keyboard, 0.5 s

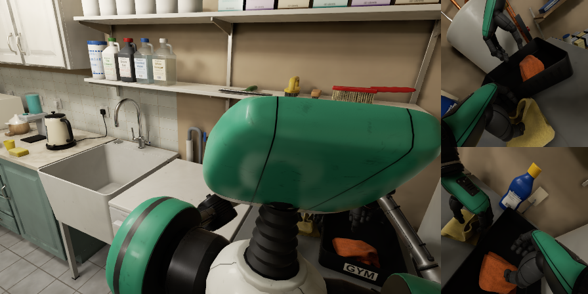R 473 534 668, 0 100 0, 44 0 90, 42, tips 15 18 125, 21 75 126, 4 75 125, -13 76 121, -28 78 109. L 369 608 779, 16 99 -4, -95 17 27, 43, tips 15 -18 124, 21 -76 125, 4 -75 125, -12 -76 122, -28 -77 110. Base. Camera 1510, 1 37 93, 100 -3 0

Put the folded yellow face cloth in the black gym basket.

R> a29 f1 w23 q3 j1 L> a88 r35 s9 i2 q10 j8 x1
